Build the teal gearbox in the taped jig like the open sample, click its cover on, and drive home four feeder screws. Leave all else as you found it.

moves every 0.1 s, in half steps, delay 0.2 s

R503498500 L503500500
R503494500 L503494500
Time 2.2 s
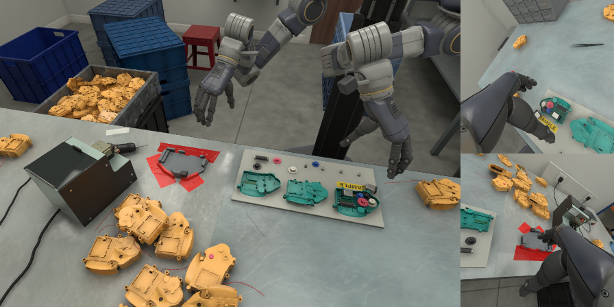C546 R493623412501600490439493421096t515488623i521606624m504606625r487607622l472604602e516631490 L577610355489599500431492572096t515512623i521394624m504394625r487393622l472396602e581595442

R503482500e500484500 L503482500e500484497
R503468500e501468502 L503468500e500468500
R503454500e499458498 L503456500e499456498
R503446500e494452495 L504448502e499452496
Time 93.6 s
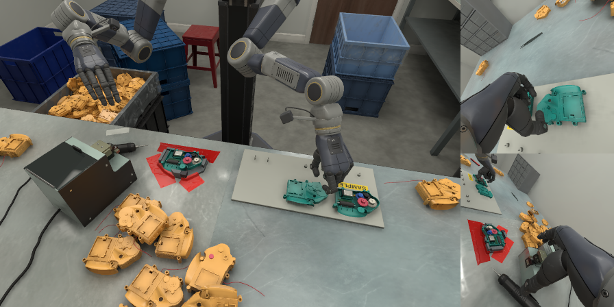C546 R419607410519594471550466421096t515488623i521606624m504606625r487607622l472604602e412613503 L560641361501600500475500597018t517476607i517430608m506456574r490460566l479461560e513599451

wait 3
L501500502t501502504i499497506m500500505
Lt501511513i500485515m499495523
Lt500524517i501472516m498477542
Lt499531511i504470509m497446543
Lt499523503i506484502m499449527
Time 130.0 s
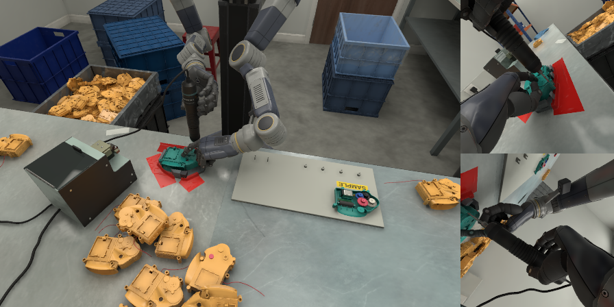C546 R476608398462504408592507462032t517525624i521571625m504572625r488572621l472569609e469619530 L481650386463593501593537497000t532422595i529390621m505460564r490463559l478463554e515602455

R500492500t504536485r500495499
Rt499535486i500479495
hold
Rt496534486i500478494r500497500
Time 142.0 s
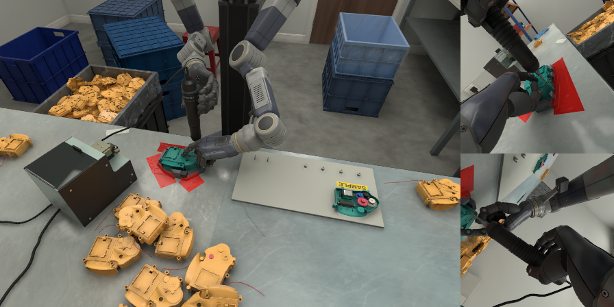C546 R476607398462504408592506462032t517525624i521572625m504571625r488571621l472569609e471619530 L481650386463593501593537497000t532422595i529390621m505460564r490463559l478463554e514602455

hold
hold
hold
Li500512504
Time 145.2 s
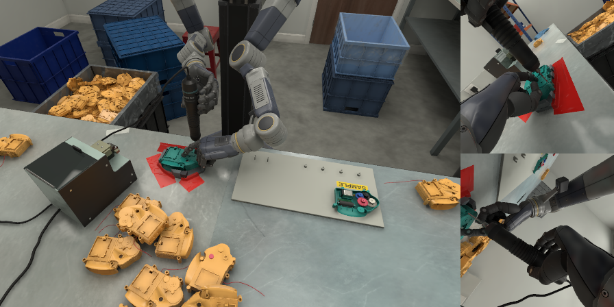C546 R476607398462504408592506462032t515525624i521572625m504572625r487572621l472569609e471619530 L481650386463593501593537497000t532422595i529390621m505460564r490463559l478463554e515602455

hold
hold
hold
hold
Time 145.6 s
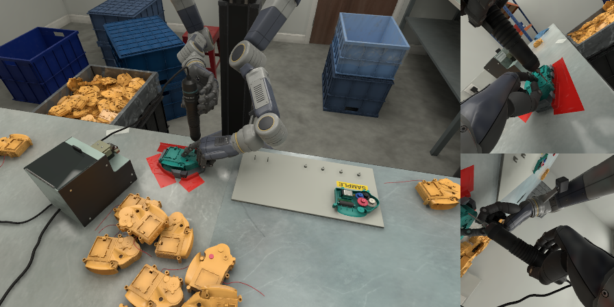C546 R476607398462504408592506462032t515525624i521572625m504572625r487572621l472569609e471619530 L481650386463593501593537497000t532422595i529390622m505460564r490463559l478463554e515602455

hold
Li499512503
hold
hold
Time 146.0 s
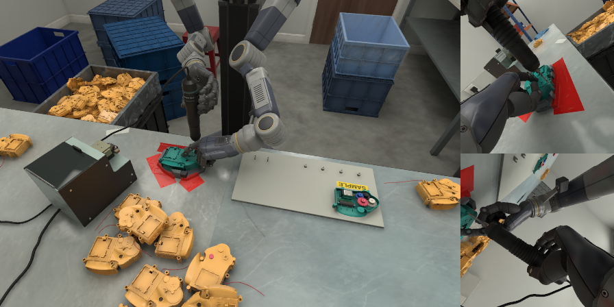C546 R476607398462504408592506462032t515525624i521572625m504572625r487572621l472569609e471619530 L481650386463593501593537497000t532422595i529390622m505460564r490463559l478463554e515602455

Rt498533488i500483496m500489497r501495499
R500496500t497525492i501487497m500492498r501496500
Rt496520494i501490498m500493498r501497500
R500496503t496517495i500492498m500494498
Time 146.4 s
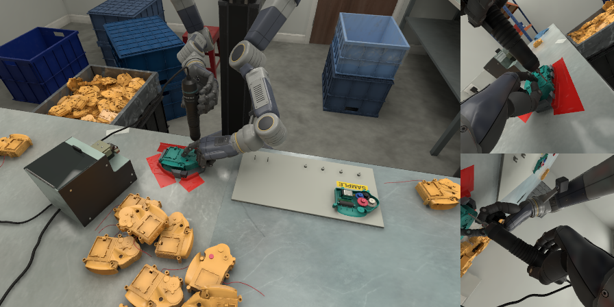C546 R476607398462504408592506462032t515525624i521572625m503572626r488572621l472569609e471619530 L481650386463593501593537497000t532422595i529390621m505460564r490463559l478463554e514602455

Rt497514496i500494499
Rt497513497i500495499
Rt497512497i500496499m500495498r500497499
Rt497512497
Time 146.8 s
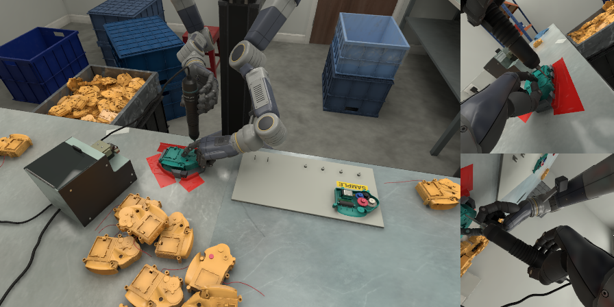C546 R476606399462504408592506462033t514524624i522572625m503572626r488573622l472569609e471619529 L481650386463593501593537497000t532422595i529390621m505460564r490463559l478463554e514602455

Rt498512497i500496499m500496499r500498500 Li500512504
hold
Rt498511498r500499500l500504500
Rt499508499i500497500m500496499 Li500512504
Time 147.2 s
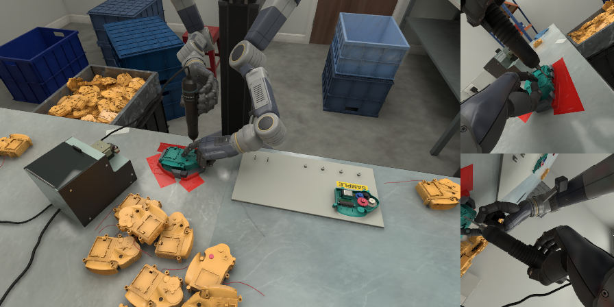C546 R476606398462504408592506462036t514522624i522573625m503573625r488573622l472569609e471619529 L481650386463593501593537497000t532422595i529390621m505460564r490463559l478463554e514602455

Rl500504500
Rm500497499l500504500
hold
Rt498509498l500503500
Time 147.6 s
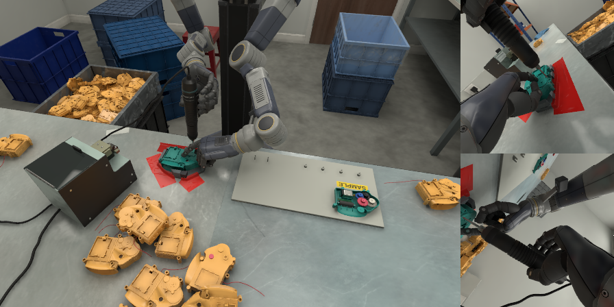C546 R476606398462504408592506462038t514521625i522574626m503573626r488573622l472573609e471619529 L481650386463593501593537497000t532422595i529390621m505460564r490463559l478463554e515602455

Li499512503
hold
L501512504
hold
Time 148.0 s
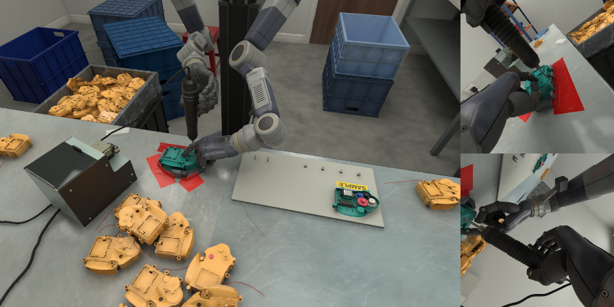C546 R476606398462504408592506462038t514521625i522574626m503573626r488573622l472576609e471619529 L481650386463593501593537497000t532422595i529390621m505460564r490463559l478463554e515602455

hold
R502500499500500497500
R504500495500500493500
R504502495500500493500
R502504496499500496500
Li499512504
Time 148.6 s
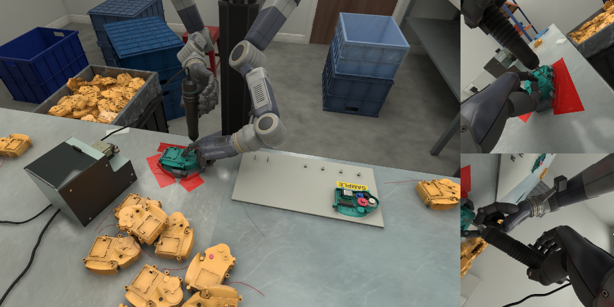C546 R476607398462505408592503462038t514521624i522574626m503573626r488573622l472577609e471619529 L481650386463593501593537497000t532422595i529390621m505460564r490463559l478463554e515602455

hold
hold
hold
R501500504
hold
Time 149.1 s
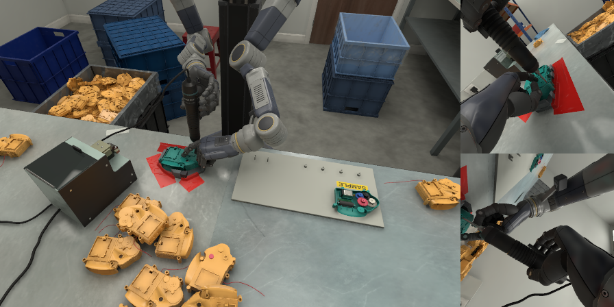C546 R477607397462506408593501462038t514521624i522574626m503573626r488573622l472577609e470619528 L481650386463593501593537497000t532422595i529390621m505460564r490463559l478463554e515602455

R502500503
hold
R500504503
R498504501
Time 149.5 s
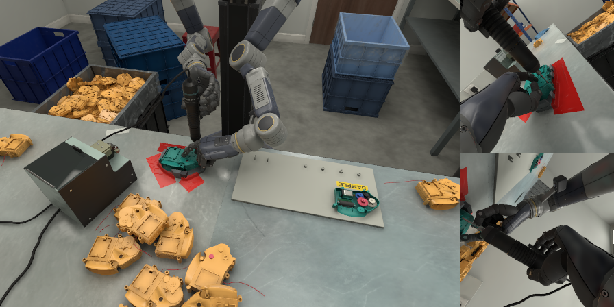C546 R477608398462506408593501462038t514521624i522574626m503573626r488573622l472577609e470619529 L481650386463593501593537497000t532422595i529390621m505460564r490463559l478463554e515602455

R498502501
hold
R501500502
hold
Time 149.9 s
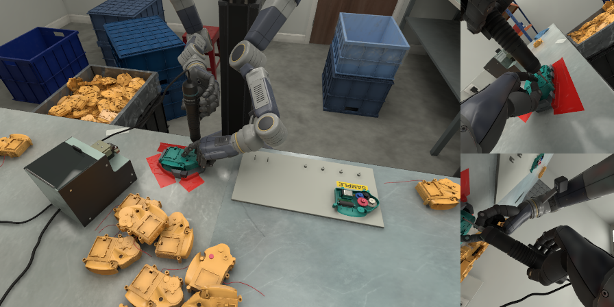C546 R477608398462506408593501462038t514521624i522574626m503573626r488573622l472577609e470619529 L481650386463593501593537497000t532422595i529390621m505460564r490463559l478463554e515602455

Rt501505499i499496499m501498499l500496500
R498504501t502516497i499491498m501495499r500498500l500493500
R498508501t503526493i499486497m501493498r500497499
R500510500t503530491i500485497m500492498r500496499 Li500513504
R500512500i500486497m500491498r500495499l501498500
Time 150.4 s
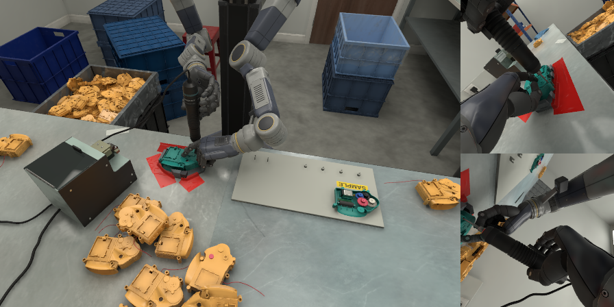C546 R477609398462505408592501462036t514522624i521573625m504573625r488573622l472571609e469620529 L481650386463593501593537497000t532422595i529390621m505460564r490463559l478463554e515602455

R500510500502500499500r500495499
R501508502
hold
hold
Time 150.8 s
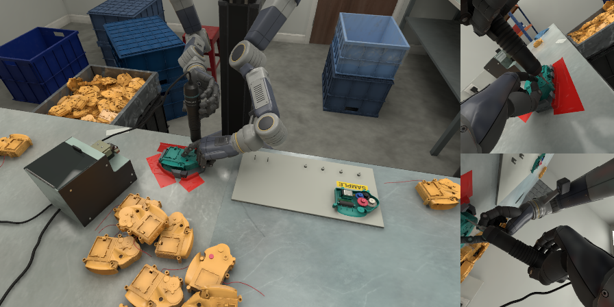C546 R477610397462505408592501462033t513524624i521571625m504572625r487573621l473569609e468620529 L481650386463593501593537497000t532422595i529390621m505460564r490463559l478463554e515602455

hold
R500500500t504522494i500490498m500493498
R500496500t504518495i500492498m500494498r500496499
Rt503515497i500493499
R501496502t502513497i500494499m500495499r500497499 Li499513503
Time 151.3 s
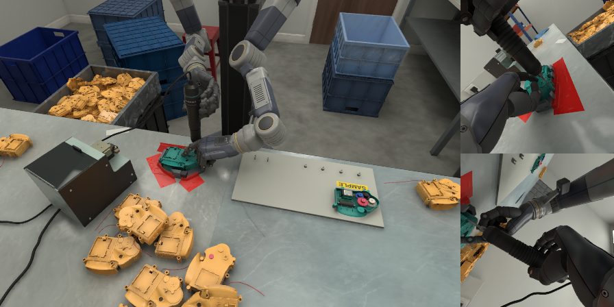C546 R477610398462506408592501462033t514524624i521571625m504572625r487573621l473569609e468620529 L481650386463593501593537497000t532422595i529390621m505460564r490463559l478463554e515602455

R501488502t502513497i500495499m500496499
R500476500t501513497i500495499m500497499r500498500
R498466501t500512498i500495499r500499500e526494492
R498464504t498511498 Li499513504
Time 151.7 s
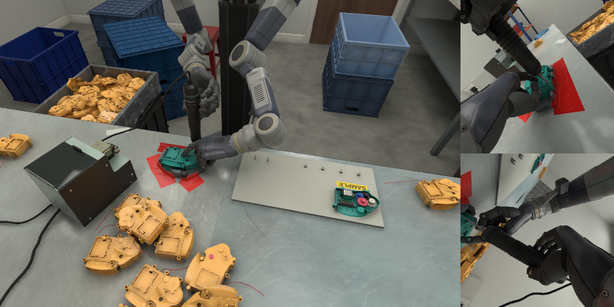C546 R477609398462506408592502462035t515522624i521572625m504572625r487572621l473569609e470620529 L481650386463593501593537497000t532422595i529391621m505460564r490463559l478463554e515602455

R493460505
R484456509t497511498
R465458517i500495499 Li499513504
R447460525e487504499
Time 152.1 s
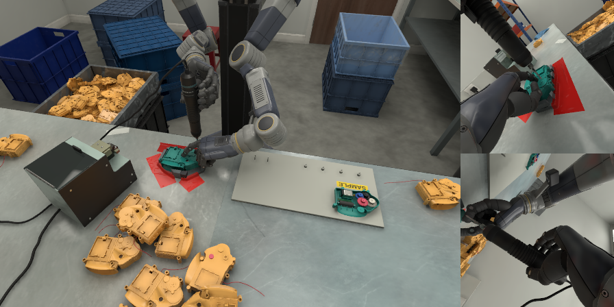C546 R476601398462506408592501462036t516522625i522573625m504572625r487572621l473569609e475618527 L481650386463593501593537497000t532422595i529390621m505460564r490463559l478463554e514602455

R430466525m500497499 Li499513504
R419470517500502500500
R414474499t497511498
R414478482
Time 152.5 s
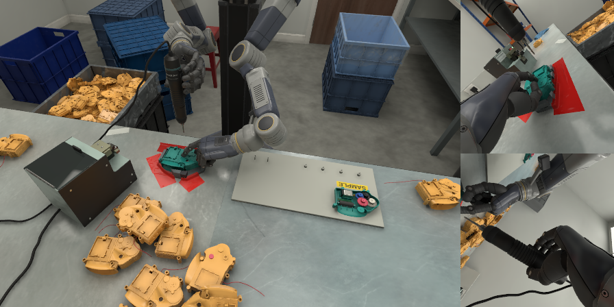C546 R465593402462506408593501462036t515522625i522573625m504572625r487572621l473569609e472619526 L481650386463593501593537497000t532422595i529390621m505460564r490463559l478463554e515602455

R421482470 Li499512504
R428484467e345496464
R430480466e375484465
R430478463e395476466
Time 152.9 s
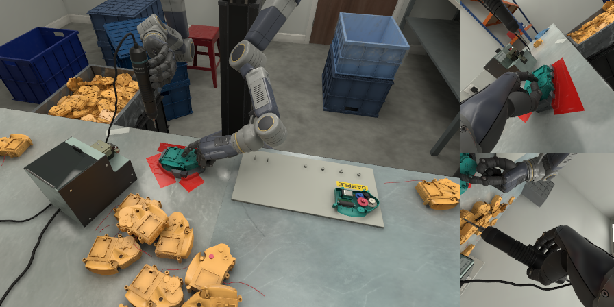C546 R447588399461507408592501461037t514521625i522573625m504573625r487573621l473569609e446623519 L481650386463593501593537497000t532422595i529390621m505460564r490463559l478463554e515602455

R432482465
R439488469500500500500
R451498476
R466510482
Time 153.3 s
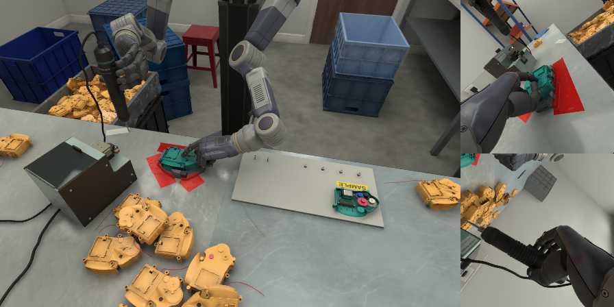C546 R431584391461507408592501461037t514521625i522573625m504573625r487573621l473569609e422619512 L481650386463593501593537497000t532422595i529390622m505460564r490463559l478463554e515602455

R481518491
R494518499
R501512502
hold
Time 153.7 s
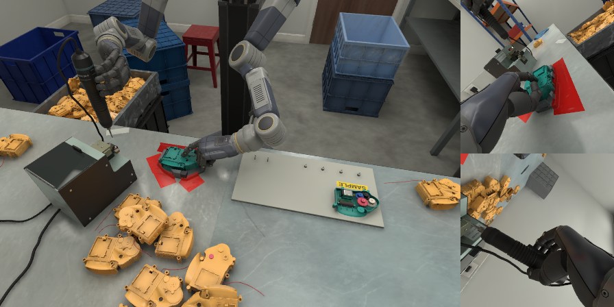C546 R423586386461507408592501461037t514521625i522573625m504573625r487573621l473569609e416616510 L481650386463593501593537497000t532422595i529390622m505460564r490463559l478463554e515602455

hold
hold
hold
hold
